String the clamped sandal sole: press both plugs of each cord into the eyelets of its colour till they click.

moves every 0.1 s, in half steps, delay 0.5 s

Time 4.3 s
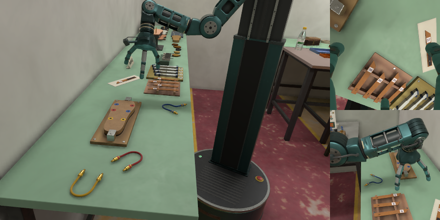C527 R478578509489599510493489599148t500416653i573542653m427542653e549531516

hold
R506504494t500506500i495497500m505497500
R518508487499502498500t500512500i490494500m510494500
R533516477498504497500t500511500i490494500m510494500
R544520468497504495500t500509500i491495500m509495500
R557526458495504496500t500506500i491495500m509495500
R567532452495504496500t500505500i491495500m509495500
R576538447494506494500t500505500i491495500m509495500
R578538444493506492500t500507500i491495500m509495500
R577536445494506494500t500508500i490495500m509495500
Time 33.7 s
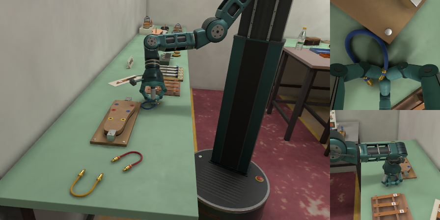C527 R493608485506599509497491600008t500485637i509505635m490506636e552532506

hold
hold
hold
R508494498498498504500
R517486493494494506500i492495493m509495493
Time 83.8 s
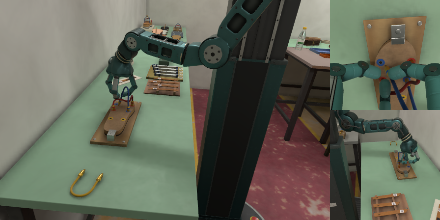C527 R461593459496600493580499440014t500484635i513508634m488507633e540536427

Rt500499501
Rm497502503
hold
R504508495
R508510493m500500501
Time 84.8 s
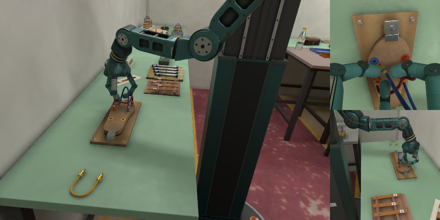C527 R463594457509599488579485441019t500483637i515509636m483510638e532531430

Rt500505500m506497499
R502510499t500505500i496498500
Rt500504500i496498500m505497499
Rt500499500i496498500m505497500
Ri495497500
Ri495497499m504498500
Ri497498499m499500500
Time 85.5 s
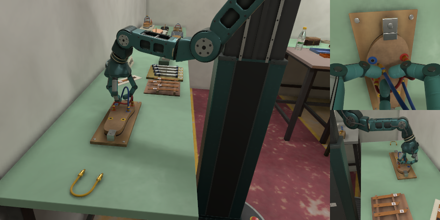C527 R463595457509599488579485441013t500486637i513507636m486508637e533532429

Rt500503499i497498497m503498498
Rt500503500i499499499m501500500
Rt500505500m500500501
Rt500501499i498499498m501499499
R503510501t500503497i494497496m505497497
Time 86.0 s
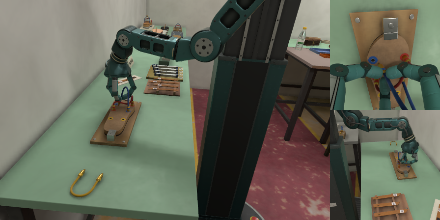C527 R463594457509599488579485441007t500486637i509505638m490506637e533532429

R501508502t500503497i494496496
R498506504
R498506504
hold
R499508503t500501500i494496496m506497497
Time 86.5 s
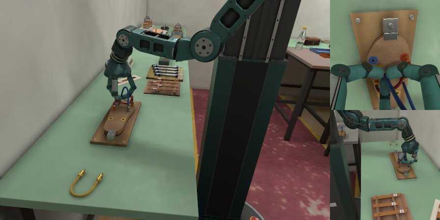C527 R463594457509599488579485441007t500489637i509505637m489506636e533532429

hold
Rt500502499i492496495m507496496
hold
hold
R499508503
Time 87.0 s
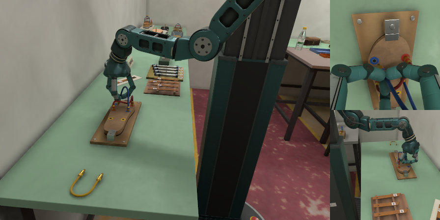C527 R462594457510599488579485441004t500491634i508505637m490506636e532531430

R500506507
R498506508
R498506508
hold
hold
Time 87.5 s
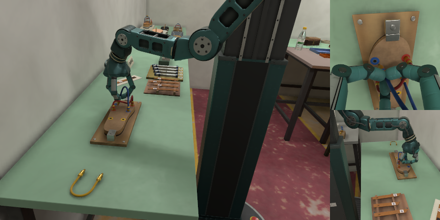C527 R462594457510599488580485441003t500492634i508505637m490506636e532531430

hold
R499506505
R495506507
R494506510
R496506509
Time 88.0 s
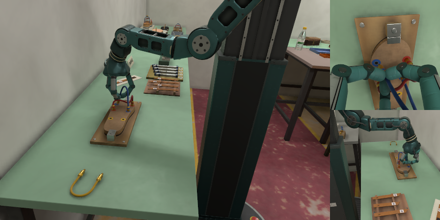C527 R462594459510599488579485441003t500492634i508505637m490506636e531530431

hold
hold
R501506502
hold
R500506500
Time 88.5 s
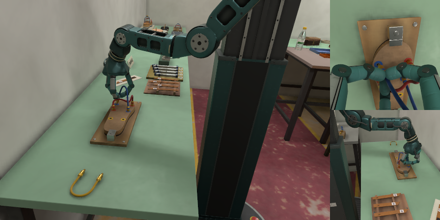C527 R461594460510599488579485441003t500492634i508505637m490506636e530530432

R501506497
R500508496
R500510496
R498512497m507496496
R498512497
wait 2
R498510497503508498500
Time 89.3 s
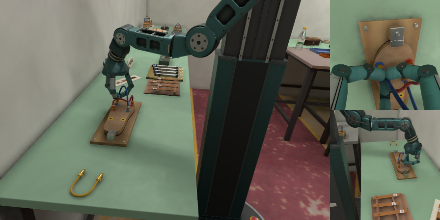C527 R460594460510599488579485441003t500492634i508505637m490506636e529529432

R496510498506516499500
R496508498506522499500
R495508496508526498500m507496496
R494508497509528500500
R494508497509528500500
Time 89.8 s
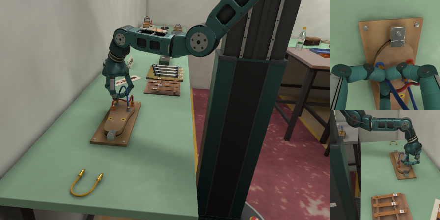C527 R460595460510599488579485441003t500492634i508505637m490506636e529529432

R494508497506524499500t500501500i493496496m505497497
R494508497506520499500t500500501i495497497m504498498
R495508496504514500500
hold
R497502499
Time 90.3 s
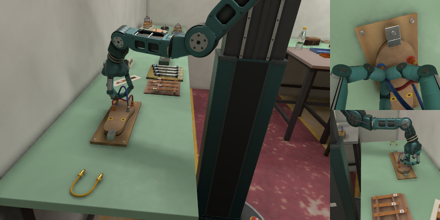C527 R460595461508599491567488427002t500492634i508505636m490506635e528529430

Rm505497498
hold
R500504500i494497496
Rt500501499i493496496m506497497
R498508501i494496496m505497497
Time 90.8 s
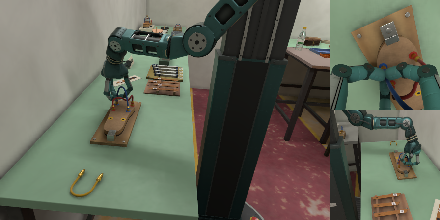C527 R459596460506600493556491418003t500492635i508505637m490506636e527528429

R498512501
R501512502
R501512502
R501516502
R501518502
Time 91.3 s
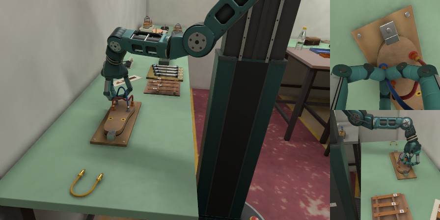C527 R459596460506600494556491418003t500492635i508505637m490506636e527528429

R503522501
R503524501
R503524501t500500501m505497499
R497502502500500500500
hold
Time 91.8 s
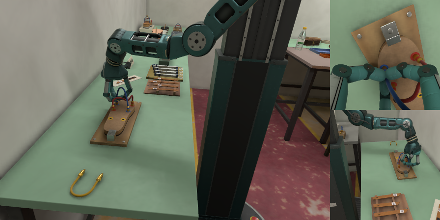C527 R458597460506600494556492418003t500492634i508505636m490506635e526528429

hold
R498506501
hold
hold
R498502501
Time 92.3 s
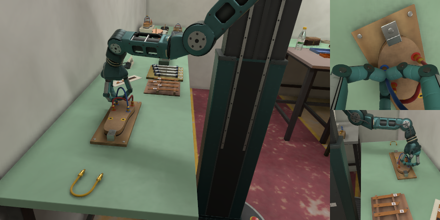C527 R458597460505600494556492418003t500492634i508505636m490506635e526528429

hold
hold
hold
hold
R498504501t500499500i496497497m503498498
